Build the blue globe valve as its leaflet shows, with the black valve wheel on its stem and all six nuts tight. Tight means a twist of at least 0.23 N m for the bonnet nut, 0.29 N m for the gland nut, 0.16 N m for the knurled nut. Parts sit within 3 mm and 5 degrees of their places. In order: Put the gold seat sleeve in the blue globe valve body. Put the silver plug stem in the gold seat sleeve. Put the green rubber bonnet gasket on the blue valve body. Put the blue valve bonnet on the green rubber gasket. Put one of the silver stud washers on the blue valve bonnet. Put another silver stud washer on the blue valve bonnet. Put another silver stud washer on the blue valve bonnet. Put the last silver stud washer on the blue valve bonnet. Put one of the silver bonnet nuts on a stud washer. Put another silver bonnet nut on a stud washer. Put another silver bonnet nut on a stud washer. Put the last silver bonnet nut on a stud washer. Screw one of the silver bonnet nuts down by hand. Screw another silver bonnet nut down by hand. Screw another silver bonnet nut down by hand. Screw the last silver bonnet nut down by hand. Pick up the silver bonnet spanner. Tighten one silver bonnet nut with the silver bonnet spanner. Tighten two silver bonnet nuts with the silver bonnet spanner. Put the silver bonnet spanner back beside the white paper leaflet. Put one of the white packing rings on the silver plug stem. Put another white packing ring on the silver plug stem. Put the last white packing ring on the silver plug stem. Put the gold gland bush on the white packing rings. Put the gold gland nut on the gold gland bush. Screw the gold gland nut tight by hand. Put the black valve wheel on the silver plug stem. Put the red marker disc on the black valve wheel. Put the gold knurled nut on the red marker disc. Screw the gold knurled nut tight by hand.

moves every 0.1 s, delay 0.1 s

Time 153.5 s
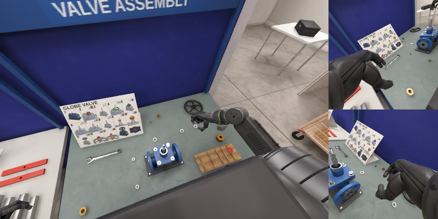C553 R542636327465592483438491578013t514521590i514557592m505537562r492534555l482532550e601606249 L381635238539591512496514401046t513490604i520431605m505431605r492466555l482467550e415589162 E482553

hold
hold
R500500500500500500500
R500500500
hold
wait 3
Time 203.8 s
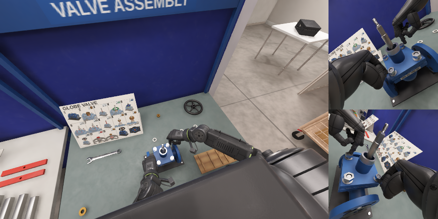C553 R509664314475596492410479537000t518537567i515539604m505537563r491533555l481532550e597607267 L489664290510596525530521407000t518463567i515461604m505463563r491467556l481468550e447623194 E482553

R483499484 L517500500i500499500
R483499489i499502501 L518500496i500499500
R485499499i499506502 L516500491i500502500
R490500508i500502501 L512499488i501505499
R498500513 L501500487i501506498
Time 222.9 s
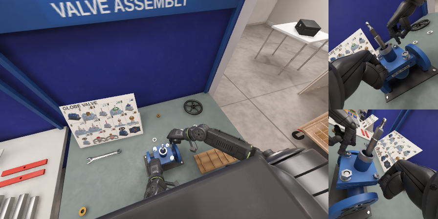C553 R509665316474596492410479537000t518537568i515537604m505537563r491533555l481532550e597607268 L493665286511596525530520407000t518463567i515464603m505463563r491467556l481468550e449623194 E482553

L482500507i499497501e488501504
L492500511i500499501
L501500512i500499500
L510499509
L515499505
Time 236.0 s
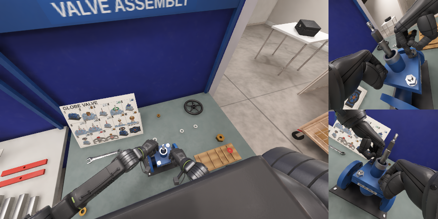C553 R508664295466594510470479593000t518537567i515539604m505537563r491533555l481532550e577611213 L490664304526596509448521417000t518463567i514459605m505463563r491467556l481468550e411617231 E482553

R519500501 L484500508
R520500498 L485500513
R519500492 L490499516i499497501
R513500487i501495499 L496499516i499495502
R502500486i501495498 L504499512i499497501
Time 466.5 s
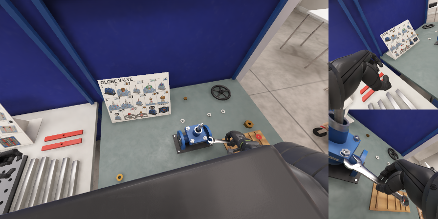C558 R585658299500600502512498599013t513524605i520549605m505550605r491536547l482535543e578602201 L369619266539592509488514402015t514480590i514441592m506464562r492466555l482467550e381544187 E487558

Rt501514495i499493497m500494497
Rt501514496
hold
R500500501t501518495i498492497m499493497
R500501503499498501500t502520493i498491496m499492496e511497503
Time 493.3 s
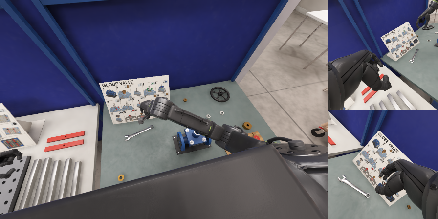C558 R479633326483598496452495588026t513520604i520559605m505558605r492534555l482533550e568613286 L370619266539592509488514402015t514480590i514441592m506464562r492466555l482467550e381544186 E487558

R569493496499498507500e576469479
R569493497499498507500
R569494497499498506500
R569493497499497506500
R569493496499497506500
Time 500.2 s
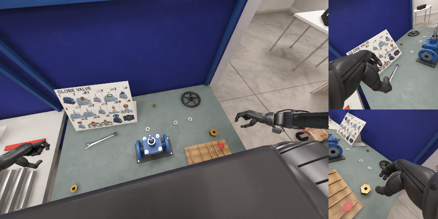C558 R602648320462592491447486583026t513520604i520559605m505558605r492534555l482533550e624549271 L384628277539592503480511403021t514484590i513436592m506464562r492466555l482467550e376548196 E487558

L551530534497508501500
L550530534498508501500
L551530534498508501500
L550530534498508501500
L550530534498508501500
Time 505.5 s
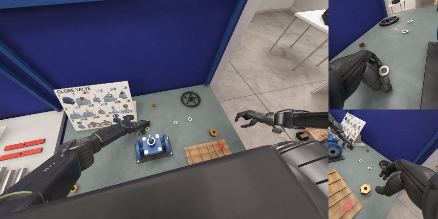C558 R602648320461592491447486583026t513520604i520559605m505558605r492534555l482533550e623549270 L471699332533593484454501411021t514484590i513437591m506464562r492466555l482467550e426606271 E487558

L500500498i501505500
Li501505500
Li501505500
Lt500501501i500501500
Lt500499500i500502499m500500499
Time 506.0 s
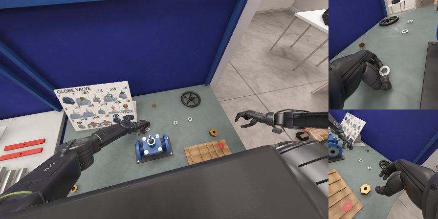C558 R602648320461592491447486583026t513520604i520559605m505558605r492534555l482533550e623548270 L471699332533593484454501411014t514480590i515443592m506464562r492466555l482467550e426606271 E487558

Lt500498499i500503498m500500497r500500497l500500498
Ll501500498
Lt500496499i501505499m500500497
L499498499t500499500i500503500m500500497r500500498l500500498
L499492500
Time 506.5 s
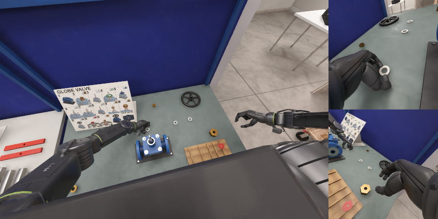C558 R602648320461592491447486583026t513520604i520559605m505558605r492534555l482533550e623548270 L471699332533593484454501411013t514479590i514444591m506464559r492466553l483467548e426606271 E487558

L499485500l500499499
L499474500500504499500r499499499l500499499
L499464500500507499500
L500453500500512499500
L500444498500515499500t500498499i501504498
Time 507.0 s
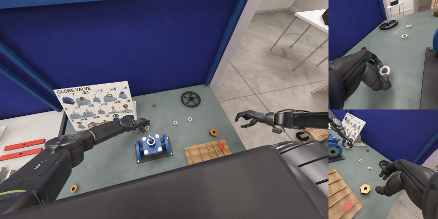C558 R602648320461592491447486583026t513520604i520559605m505558605r492534555l482533550e623548270 L471691332533593483451502413013t514479590i514444592m506464557r491465551l482466546e418600273 E487558

L500438494499517499500t500497499i501505498e468450518
L499435488499518499500t500496499m500499499r500500499l500500499e469448515
L498435482499519499500m500499498r500499498e471449509
L497436476499520499500i501506498
L496438471499520500500l501500499
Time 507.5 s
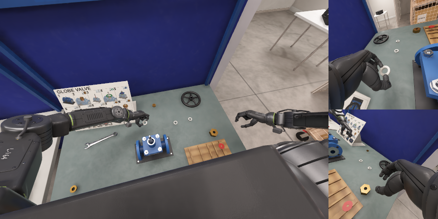C558 R602648320461592491447486583026t513520604i520559605m505558605r492534555l482533550e623548270 L471665329528593476432502427013t514479591i514444592m506463556r491465549l482466545e403579280 E487558

L496440468499518500500m500500499
L497441465499514499500e476456491
L499443464499509499500
L504449463
L511457463
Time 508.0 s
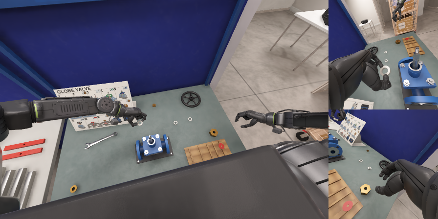C558 R602648320461592491447486583026t513520604i520559605m505558605r492534555l482533550e624548270 L469639315522593471417502445013t514479591i515444592m506463554r491464549l482466544e392559277 E487558

L521472465
L528487469
L530500475
L527507480
L519510486t500497498i500504499
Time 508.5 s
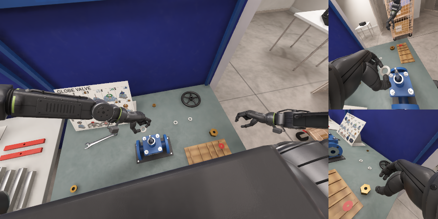C558 R602648320461592491447486583026t513520604i520559605m505558605r492534555l482533550e624548270 L478629302522593470416502446013t514479591i515444592m506463554r491464549l482466544e395542281 E487558

L511511490t500498498i500503499m500500501
L504508494t500498499m500500502r500501501l500500501
L501505496
Lr500501502
hold
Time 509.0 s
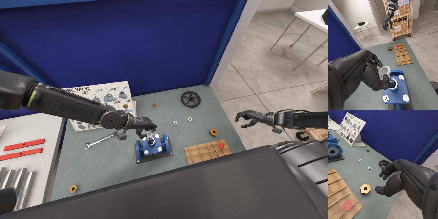C558 R602648320461592491447486583026t513520604i520559605m505558605r492534555l482533550e623548270 L483633298522593469416502446013t514479591i514444592m506463556r491465549l482466545e404539288 E487558

hold
hold
hold
hold
L499503498
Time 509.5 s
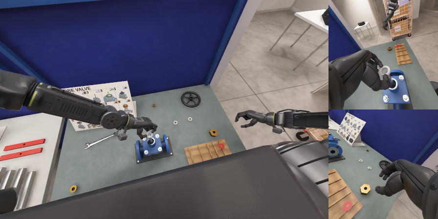C558 R602648320461592491447486583026t513520604i520559605m505558605r492534555l482533550e623548270 L483633298522593469416502446013t514479591i514444592m506463556r492466551l482466545e404539288 E487558

L498508498
L498514498
L498518499
L499522499
L499525498
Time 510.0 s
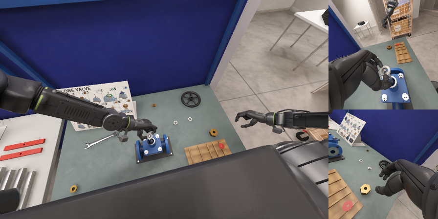C558 R602648320461592491447486583026t513520604i520559605m505558605r492534555l482533550e623548270 L483638298522593469416502446013t514479591i514444592m506463556r492466551l482466545e404543288 E487558

L499526498
L499526499
L499524499
L499522499
L499518499m500501501l500500501
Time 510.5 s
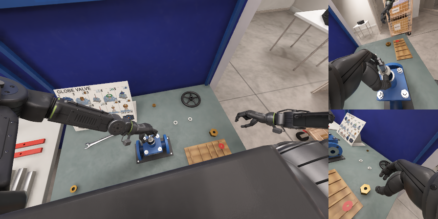C558 R602648320461592491447486583026t513520604i520559605m505558605r492534555l482533550e623548270 L483649298522593469416502446013t514479591i514444592m506463556r492466551l482466545e404554288 E487558

L499515499t500499499
L499509499i500501500m500499500l501500500
L499504499t500501500i500499500m500499499l500500499
Lt500502500
Lt500503500i500498500
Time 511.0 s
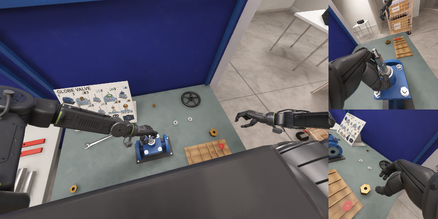C558 R602648320461592491447486583026t513520604i520559605m505558605r492534555l482533550e623548270 L483654298522593469416502446014t515479591i514443592m506462556r492466551l482466545e404561287 E487558

Li500497500
Lt499505500i499494500m500500501r500500501l500500501
Li499494499m500501504r500500502l501501502
Lr500500503l501501503
Lm500501504r500501502l501501503
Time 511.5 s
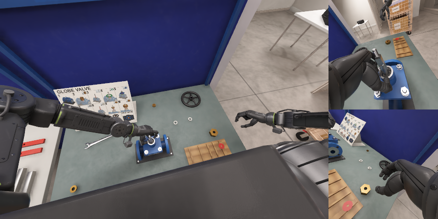C558 R602648320461592491447486583026t513520604i520559605m505558605r492534555l482533550e623548270 L483654298522593469416502446023t514485591i513436592m506463558r492466552l482467547e404561287 E487558

Lr500500502l500500503
Lm500500502r500500502
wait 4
L501500498
hold
hold
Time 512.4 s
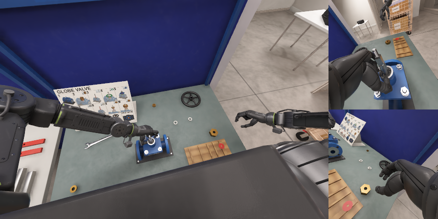C558 R602648320461592491447486583026t513520604i520559605m505558605r492534555l482533550e623548270 L483654298522593469416502446024t514486591i513435591m506464562r492466555l482467550e404561287 E487558

hold
hold
L494493507
L488486517
L478482529
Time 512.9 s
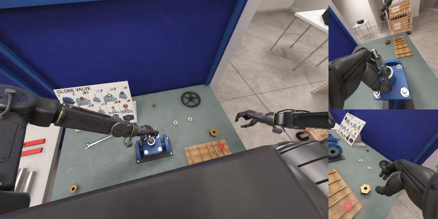C558 R602648320461592491447486583026t513520604i520559605m505558605r492534555l482533550e623548270 L483654298522593469416502446024t514486591i513435591m506464562r492466555l482467550e403561287 E487558

L473480535
L478473529
L487466518
L495465507e493478499
L499470501
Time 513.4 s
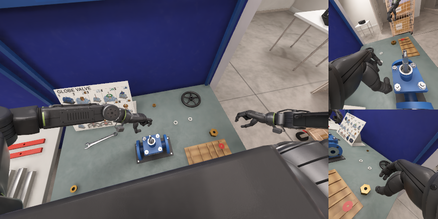C558 R603648320462592491447486583026t513520604i520559605m505558605r492534555l482533550e624548270 L475644311522593469416502446024t514486591i513435591m506464562r492466555l482467550e394565277 E487558

L500481498
L499490498
hold
L499499499
hold
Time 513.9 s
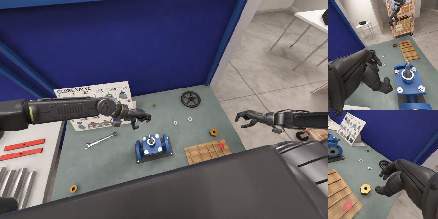C558 R602648320461592491447486583026t513520604i520559605m505558605r492534555l482533550e623549270 L474636311522593469416502446024t514486591i513435591m506464562r492466555l482467550e391559277 E487558

hold
L502499498500500499500
L506498497500501498500
L513496496501502496500e502510500
L520493496501503494500e503517499
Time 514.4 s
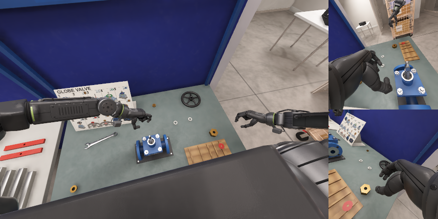C558 R602648320461592491447486583026t513520604i520559605m505558605r492534555l482533550e623549270 L476636311523592469416503447024t514486591i513435591m506464562r492466555l482467550e392560277 E487558

L527489495502504491500e504525497
L532485495503504489500e505532494
L534481496503504486500e506538491
L533478498504503485500e508544487
L529475501505501484500e509547483
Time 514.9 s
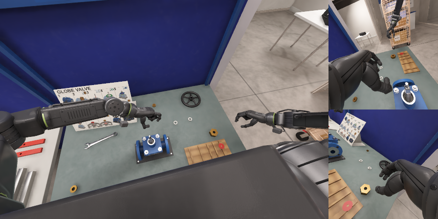C558 R602648320461592491447486583026t513520604i520559605m505558605r492534555l482533550e623548270 L489629310535589470414517452024t514486591i513435591m506464562r492466555l482467550e394570275 E487558

L522473504506498483500e510549477
L512473509506495483500e511551471
L500476513505491484500e512551465
L486481516505487485500e513551458
L471488518504484488500e514548452
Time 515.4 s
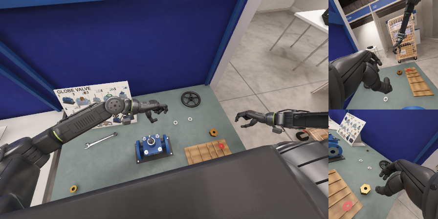C558 R602648320461592491447486583026t513520604i520559605m505558605r492534555l482533550e623548270 L497618314556580480424541450024t514486591i513435591m506464562r492466555l482467550e398591265 E487558

L456498518503481491500e515544446
L441509515501478495500e515538441
L429520508499475498500e515532437
L419529499496474502500e515525435
L412537488494474505500e514519435
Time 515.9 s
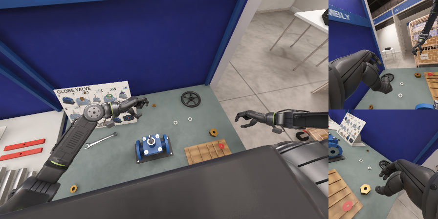C558 R602648320461592491447486583026t513520604i520559605m505558605r492534555l482533550e623549270 L475619322567574501447549431024t514486591i513435591m506464562r492466555l482467550e403609242 E487558

L409541477492475508500e514512436
L409543467490476510500e513506439
L413541459488478511500e511500443
L419538453488480512500e510496448
L427532450488483512500e508493453
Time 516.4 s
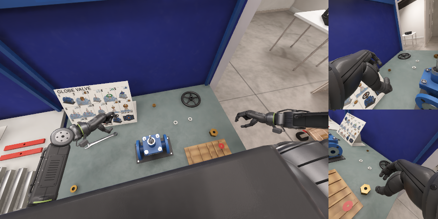C558 R602648320461592491447486583026t513520604i520559605m505558605r492534555l482533550e624549270 L436637311555582514472534410024t514486591i513435591m506464562r492466555l482467550e409614214 E487558

L437526451488486511500e507491460
L449519456489489509500e506491468
L461514463491491508500e504492475
L473509473494494506500e503494483
L484505484
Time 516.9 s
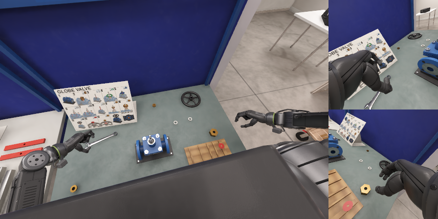C558 R602648320461592491447486583026t513520604i520559605m505558605r492534555l482533550e624549271 L412647293541591510487516402024t514486591i513435591m506464562r492466555l482467550e413611197 E487558

hold
hold
hold
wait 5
Rt500499501i500502501
Rt500493502i499509502m500494497
